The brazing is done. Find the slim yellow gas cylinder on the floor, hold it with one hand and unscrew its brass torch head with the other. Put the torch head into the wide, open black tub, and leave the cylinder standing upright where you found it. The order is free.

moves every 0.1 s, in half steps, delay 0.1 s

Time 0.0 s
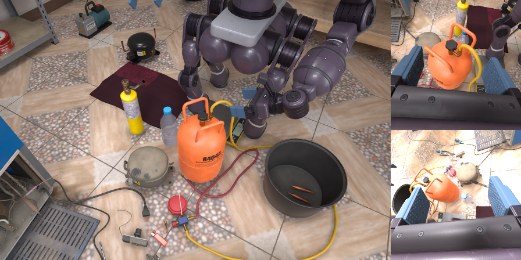C550 R454611491485549414407522529094e477537598 L536649406417538541548509587094e623594448

hold
R496506501501502497500
R489516502499504496500
R485524503500512481500
R482528502498522461500
R479532501498534446500
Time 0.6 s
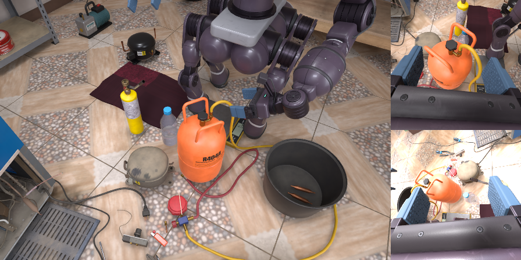C550 R451615491485550415415537537094e474539597 L536649406417538541548509587094e623594448

R476538504497542437500
R476540504497544433500
R474544505497546433500
R473544506497548433500
R474544505496550436500
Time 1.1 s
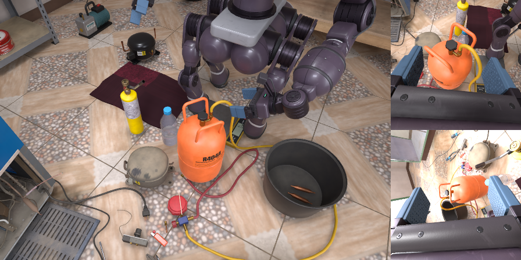C550 R444627492483557420474576560094e468544594 L536649406417538541548509587094e623594448

R474548505497550437500
R476550504496550436500
R478554503496552438500
R481556503496554438500
R482558505494554439500
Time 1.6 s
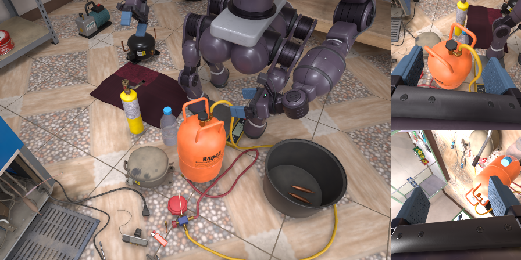C550 R438641493482564426550571549094e464552589 L536649406417538541548509587094e623594448

R481562503495556441500
R483566504496556443500
R488570503495558444500
R488574503492558443500
R488578500486558445500
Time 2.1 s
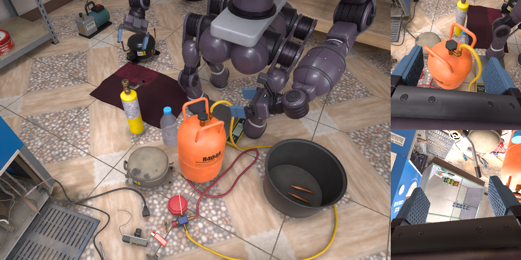C550 R434660494480570431595531504094e462563580 L536649406417538541548509587094e623594448

R490580499481550455500
R491576501476536470500
R488572503474528481500
R488568503473516491500
R490566499472504501500
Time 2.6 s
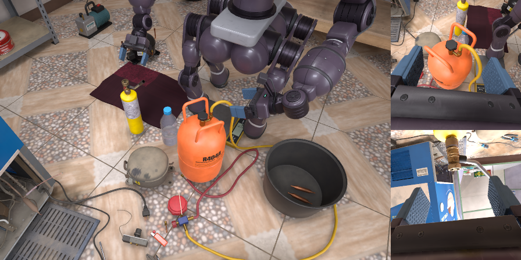C550 R431680494474558423595501469094e446572562 L536649406417538541548509587094e623594448

R492556498476500506500
R496538498483500506500
R497522499491500504500
hold
hold
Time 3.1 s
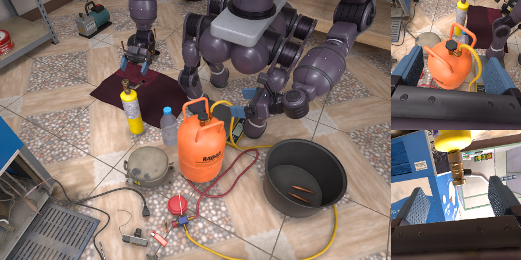C550 R430689494473545415595500470094e449583548 L536649406417538541548509587094e623594448

hold
hold
R501502502 L499498498
R503508505e509508506 Le504506499
R504518507502500499500e513516508 L499498498e508512502
R504526507e513522508 Le511518502
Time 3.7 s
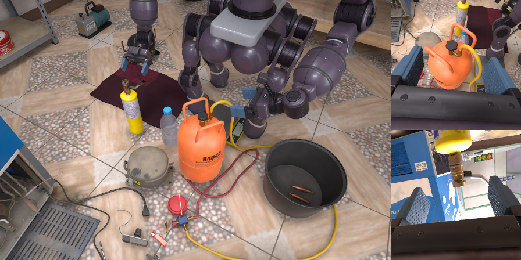C550 R431692495473546416595500469094e451585549 L536649406417538541548509588094e624595448

R501526502e509528503 L498494497498500501500e513522501
R502532503500500500500e508532502 Le516524502
R500536500e507536500 L499498498e514528500
R499538498e506538498 Le514528500
R499536498e505538497 Le514528500
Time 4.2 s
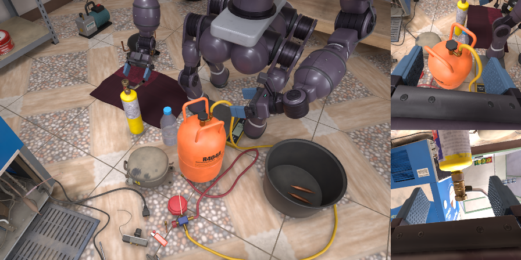C550 R431701496473547416595499469094e453594549 L536649406417539541548509587094e628602449

R498534497e507536496 L499498498e513526498
R498534497e508536495 L500500500e512524500
R497530492e507532493 Le510522501
R497524492498500501500e507528493 L500502500e507518500
R497518495e507522493 L501502502e504514499
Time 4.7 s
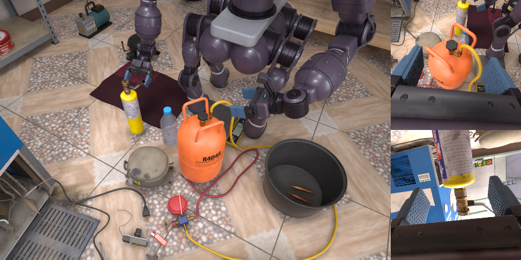C550 R431710495473546415595500469094e455603548 L536649405417538541548510587094e631608449

R497512495e507516493 Le503510501
R497506495498500501500e507510496
hold
L500502500
hold
hold
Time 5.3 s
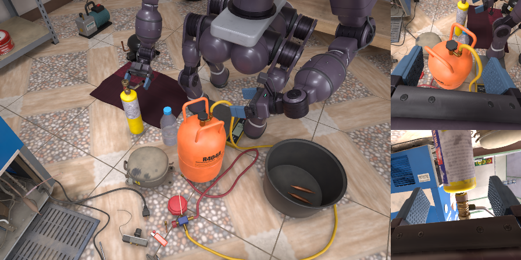C550 R430711494473545415595500469094e456606547 L536649405417538541547510587094e632610449

R498500489
R494500476
R487504458
R483510449503500501500
R482516443
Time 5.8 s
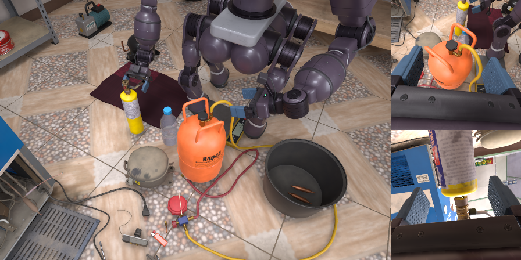C550 R427712485473546415595500469094e455607543 L536649406417538541548510587094e632610449

R482524447
R486524452
R489520462
R491514475
R495510484
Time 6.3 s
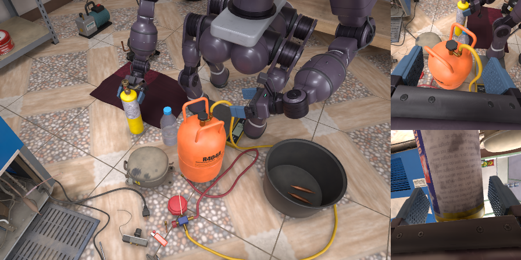C550 R424718474473546415595500469094e453613531 L536649406417538541547510587094e632610449

hold
R499502498
R498500501500502500466
hold
R500500500500500500500
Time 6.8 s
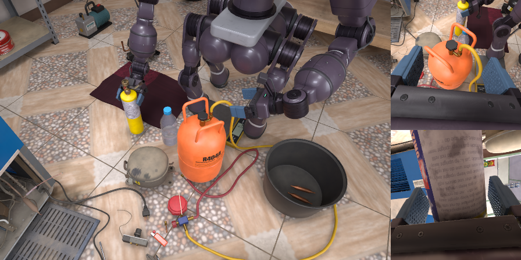C550 R423718473472546416595500469094e453613530 L536649406417538541547510587094e632610449

hold
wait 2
R498500501
hold
hold
R498492501 L498496501492504503500
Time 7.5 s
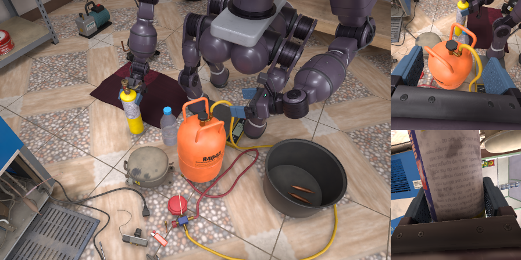C550 R424718473473546415595500469075e453614530 L536649406417538541548510587094e632610449

R500478500 L496492501482508505496
R499454491 L496484501464516511500
R497434485 L493476500449524517492
R494414476 L489472502437532520500
R493402464 L485468503430536524488
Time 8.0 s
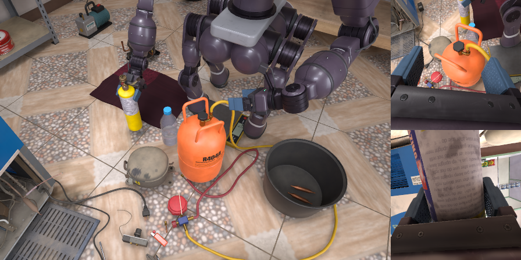C550 R423706470472548417595501469075e453606544 L534644406420544540559547566086e634609446

R490394452 L487466502427538524500
R491396449 L487464502427540524496
R491396446495498503500 L487464502429544522500
R495400444498498508500 L487464502430544521495e510494465
R501404435500500514500 L485464503430546521500e507494462
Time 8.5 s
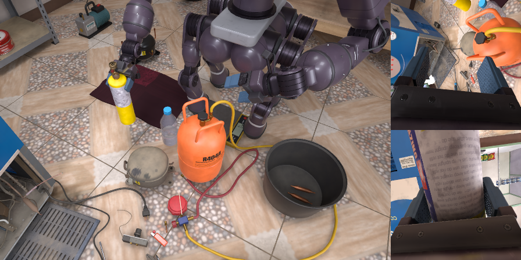C550 R420679456471548417595504469075e456599555 L530634406424554537556583495072e638607438

R511410429500502519500 L482464502430548521496
R524424420501502521500 L479466501432550520500
R533444419500500519500 L478470503435546518500
R524466446498500511500 L485482503460528512500
R510486482e503506491
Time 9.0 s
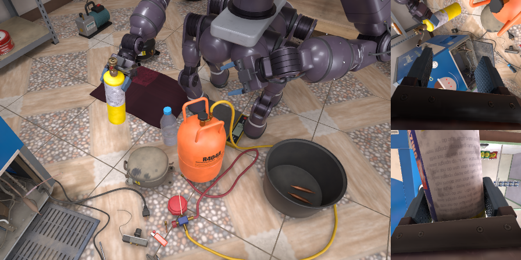C550 R425663437463545419593520468075e477609547 L525626407429562533528568432068e638605425

Re479494509 L500498500500502500500
Re477494508
Re481494508
Re482494505
Re482494505
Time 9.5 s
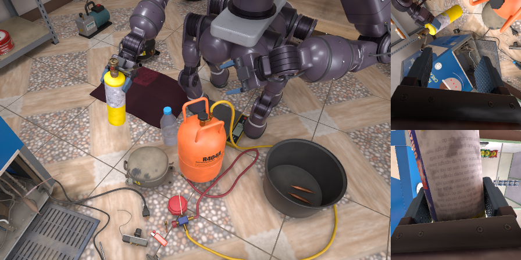C550 R425663437463545419593520469075e472607549 L525626407429562533527568432068e638605424

Re482496505
R501496502501500502500e481496503
Re479494504
R501494502e476492504
Re474492505
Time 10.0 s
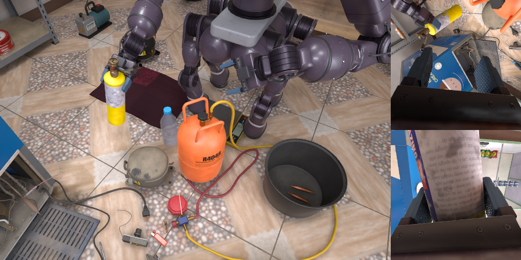C550 R425663437463545419593520469075e466606550 L525626407429562533527568432068e638605424

Re472492504
R507496493e475496497 L498498501494504502495
R527492461502500511500e494516476 L487486502469524508500
R543488438504502517500 L478478503451540513500
R533488455e507522467 L484484501466528510500
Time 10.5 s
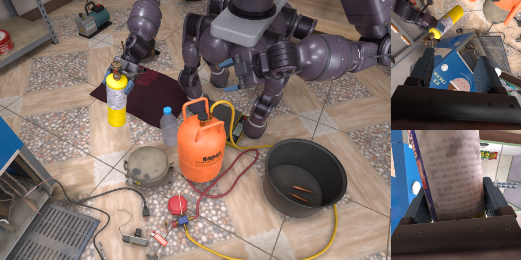C550 R430662430459544420591527468075e463608546 L522623407431565532512553416063e637605418

R513494487e475500490 L496494501489510505500
R499498503500498500500e458488501
Re454488499
R508492490501500504500e463496491 L495494503488510503495
R524492470502500511500e483510473 L479484504463534510500
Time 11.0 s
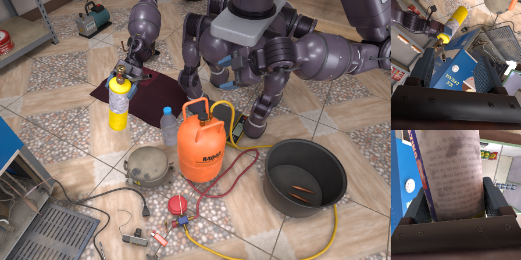C550 R432662427459544420591528469075e454607544 L521622407431566531504546411063e636605415

R528492463502500511500e484514465 L475480502455540512500
R515494479e472504475 L487488502474522507500
R503496498e463492491
Re464490492 L500498500497502499495
R506494494501500504500 L487492502479520504500
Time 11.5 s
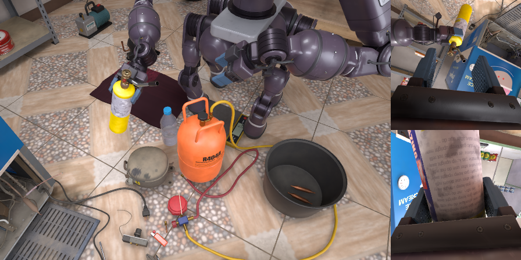C550 R435661422457543421589532469075e447607538 L518620408434569530484526405053e633604408

R510494486 L469484504455546512495
R508494490501500504500e515508493 L460480505442558514500
R503496498 L458480506440562515494
L456480505442564514500e434490424
L454482503444564513500e427488428
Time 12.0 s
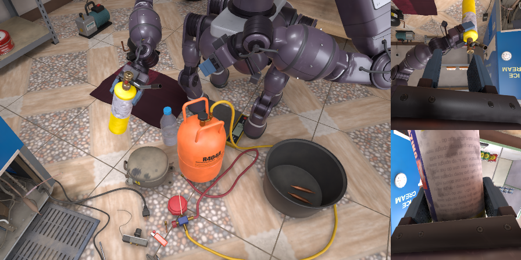C550 R437661420456543421589535469075e448609537 L507615409440575526437476426042e619602388

L454482506446566512500e423484429
L454484506446568512500
L449486507447568510500
L447486506449568509497
L447488506451570508500
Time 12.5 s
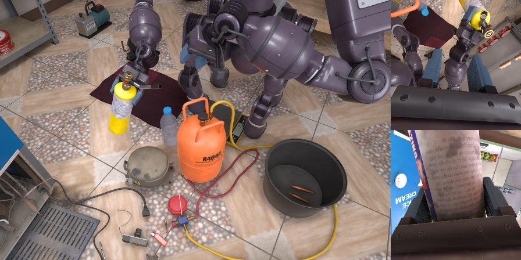C550 R437661420456543421589535469075e448609537 L493611411447582522416446497042e596596369

L445490507452572507500
L443492508455572508500
L442494509455574508500
L439500509456576505500
L437506510457576504500
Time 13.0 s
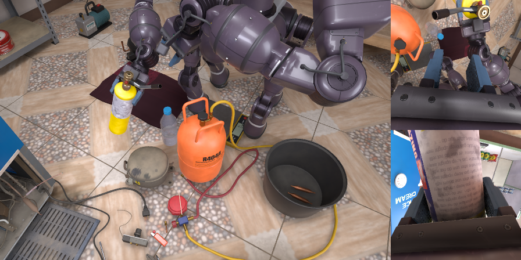C550 R437661420456543421589535469075e448609537 L477610413456588518445458572039e570584358

L436514511460576505500
L438522512460576505500
L438532512462576503500
L443540511465576501500e424470511
L450540511472566501500
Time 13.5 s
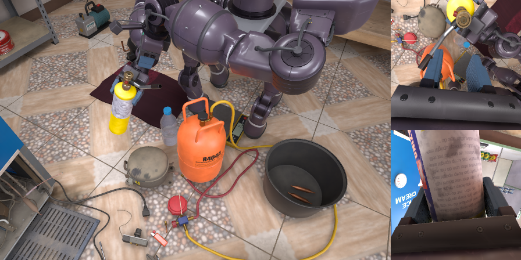C550 R437661420456543421589535469075e448609537 L460618416465593513512491599039e546572358

L456534509477554501500
L467526507487534502500
L476518506496512501500
L488510503
hold
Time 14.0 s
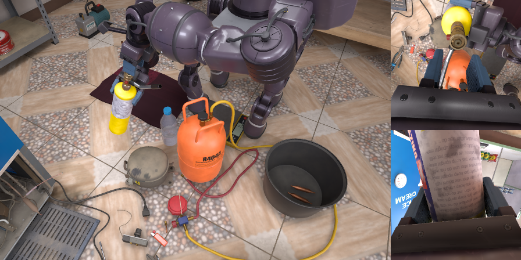C550 R437661420456543421589534469075e448609537 L452624418468594512538501593039e536570361

hold
hold
hold
L513506491498504501500
L527514480497508502500
L548522467497514502500
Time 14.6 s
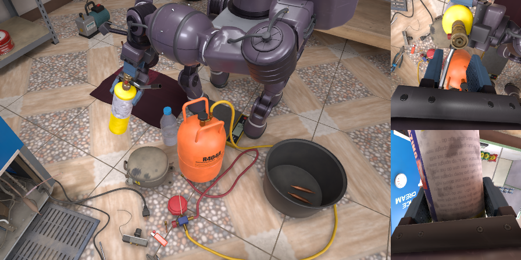C550 R437661420456543421589535469075e448609537 L454626416468594511540503592039e539571360

L561530458494518502500e554480462
L566532455494520502500e547458458
L558528457494518502500e533446459
L544520469496512501500e520456472
L529512481498508501500e512472485
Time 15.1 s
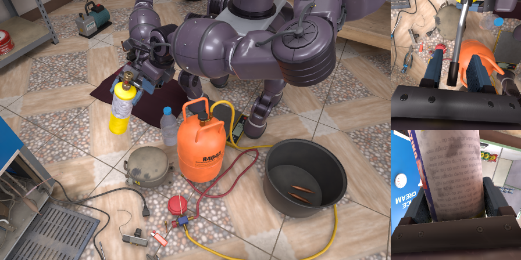C550 R437661420456543421589535469075e448609537 L470634405468594512554508584039e550561350

L513504491498504501500e505486492
L505502497
hold
L500498500500500500461
hold
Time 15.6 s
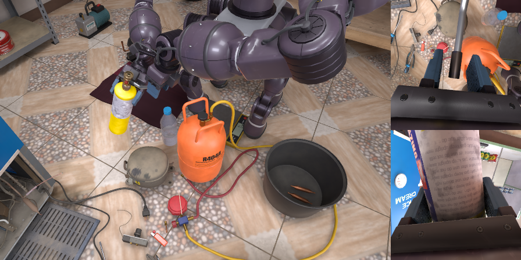C550 R437661420456543421589535469075e448609537 L471634404468594512555509583039e551559349

hold
hold
hold
hold
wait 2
Le490486499
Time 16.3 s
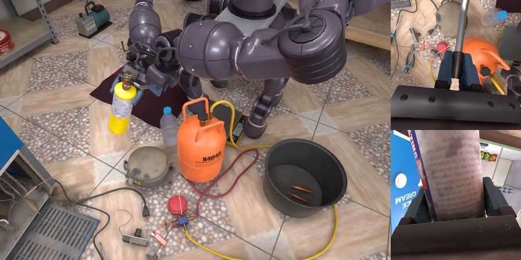C550 R437661420456543421589534469075e448609537 L471634404468594512555509583015e551559349

Le473460496
L498498501e459442496
Le457438500
Le456438502
Le455440508
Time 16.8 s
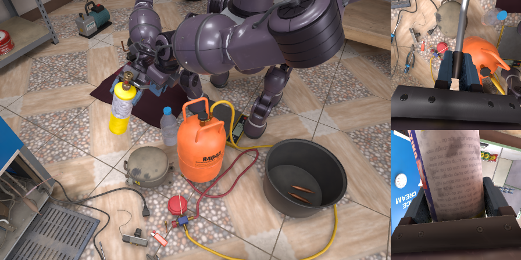C550 R437661420456543421589534469075e448609537 L471634404468594512555509583015e541545349

Le454442511
Le455444515
Le454446518
Le455448522
Le456452524
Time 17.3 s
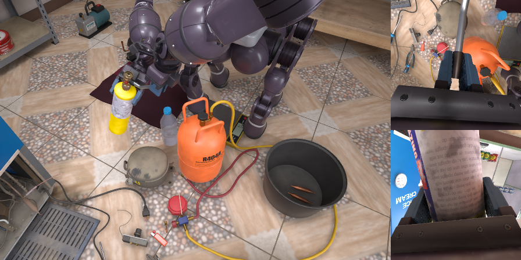C550 R437661420456543421589534469075e448609537 L471634404468594512555509583015e529530353

Le456454528
Le459458529
Le460462531
Le463468531
Le468472528
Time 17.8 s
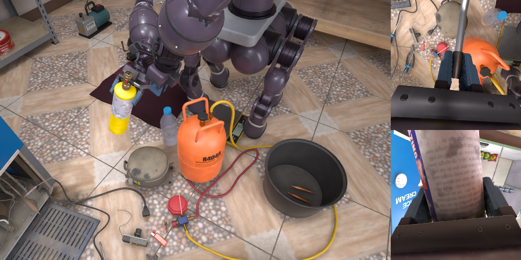C550 R437661420456543421589534469075e448609537 L471634404468594512555508583015e518520360

L503500505502494499500
L508500512503486498500
L515502526509470496500
L520502542516454495500
L522502560522438493500
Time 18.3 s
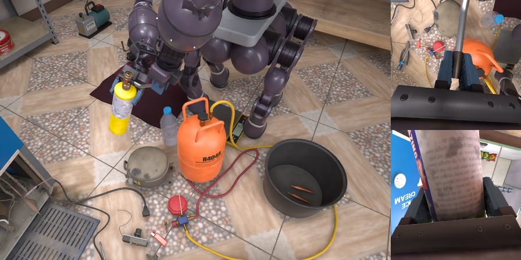C550 R437661420457543421589534470075e448609537 L474634408468594511541503591015e520524359

L519498576527426490500
L507492591531414489500
L489486598534406490500
L471478595534404490500e496594527
L452472588534402490500e484584541
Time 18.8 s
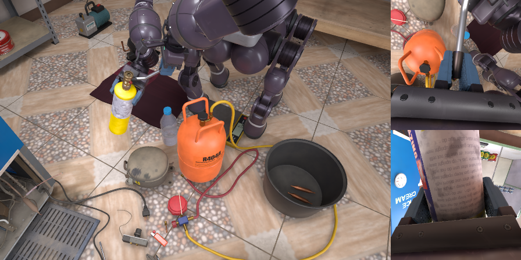C550 R437661420456543421589534469075e448609537 L475632431468594511465477591015e524549359

L436470575534402490500e481578548
L425468561534402490500e481570551
L412466541534402490500e479560552
L405464523534402490500e479550549
L404466503534402490500e482542545
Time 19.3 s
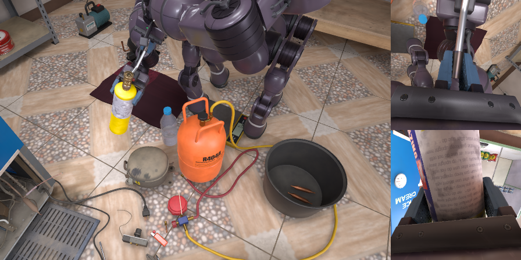C550 R437661420456543421589534469075e448609537 L455623447468594511407467515015e518566373

L405468483534402490500e484534541
L409472463534402490500e489526534
L417476446532400491500e492522529
L428484430532400491500e499520520
L442490418534402490500e505518511
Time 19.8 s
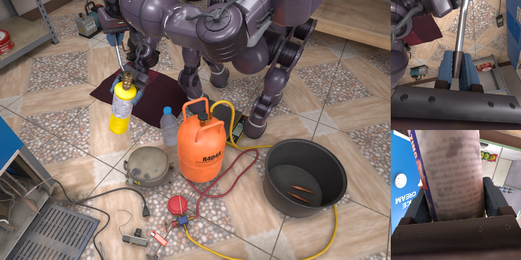C550 R437661420456543421589534469075e448609537 L430616438468594511434486426015e515574382

L461498406533402488500e514520503
L476502401533400488500e521522496
L498510398533400488500e533528488
L516516399531400489500e542532484
L534522406531400489500e554540484
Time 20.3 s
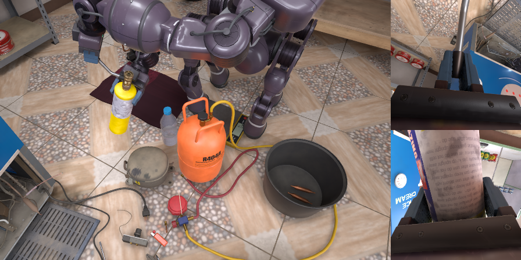C550 R437661420456543421589535469075e448609537 L424616412468594511522519404015e523580381

L550528415533402488500e565548486
L567532430533402488500e576556491
L579532446531402489500e583560499
L590534466531402489500e589566512
L596534483532402486500e591568527
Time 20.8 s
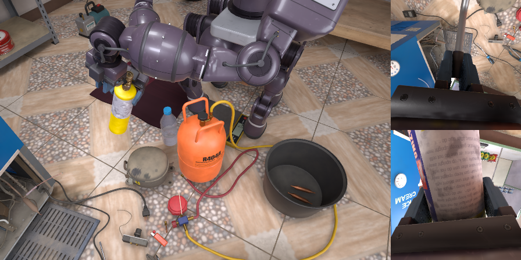C550 R437661420456543421589535469075e448609537 L441625392468594512589534471015e544596380

L596534504532402486500e590570547
L596530523532404486500e586570563
L589526545533404488500e578568583
L580520560533404488500e565562601
L564512573530410488500e550548596
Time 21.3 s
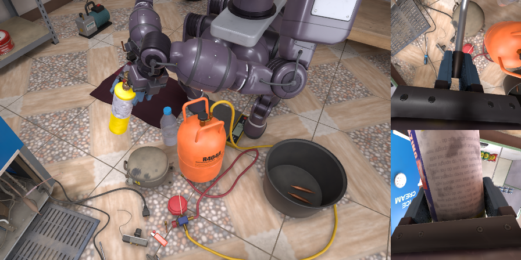C550 R437661420456543421589535469075e448609537 L466633397467594512575518564015e566615399

L548506574528418489500e538534580
L527502559522440493500e522516545
L512500540514464496500e513504513
L504498521506482498500e504500499
hold
